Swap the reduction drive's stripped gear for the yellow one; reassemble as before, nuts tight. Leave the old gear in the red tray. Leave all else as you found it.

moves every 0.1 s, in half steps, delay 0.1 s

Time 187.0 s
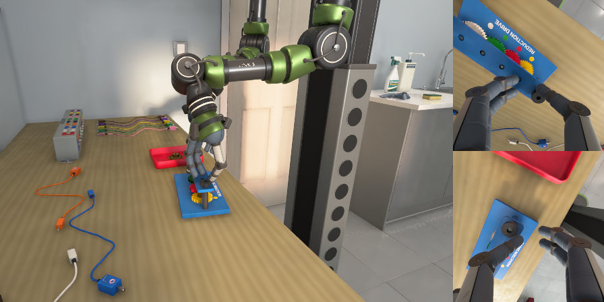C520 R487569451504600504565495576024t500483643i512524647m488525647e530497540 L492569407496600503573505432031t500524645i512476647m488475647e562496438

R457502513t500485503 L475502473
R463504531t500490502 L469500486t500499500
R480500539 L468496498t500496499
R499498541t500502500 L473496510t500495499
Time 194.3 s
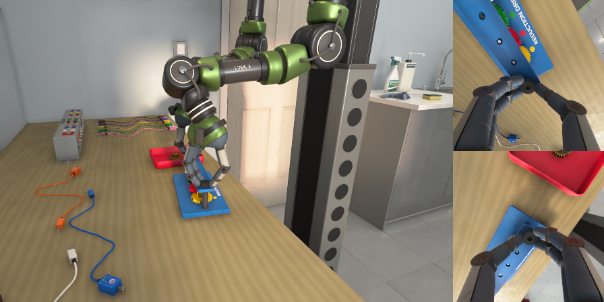C520 R478570449503600504560495580015t500484645i512516647m488516646e527497535 L492570401496600502592505462016t500518645i512484647m488485647e558496435

R500498500500538500500t500525487i500479491 L502498501500528500500t500474486m500519491
R497498501500576500500 L501498498500554500500t500475487i500521491
R497498503500610500500 L501496498500578500500m500519492
R498498504499628502500 L499496497500590500500
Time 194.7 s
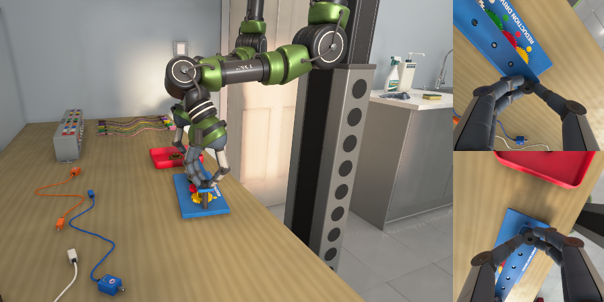C520 R478570449505600504576494565014t500485644i512515646m488516646e527497534 L492571401496600503585505448014t500516644i512485646m488486646e559496435

R500498504499638502500 L498496499499596502500
R502498505500640504500 L497496501499596502500
R503496503500610504500 L499496502499574502500
L499496502498546499500
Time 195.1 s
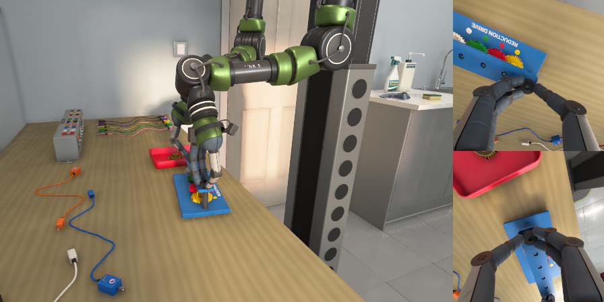C520 R478570449506600500600494499013t500485644i512515646m488515646e525496528 L492571401497600505549506413014t500516644i512484646m488486646e565497438

hold
R502498501500510500500
hold
hold
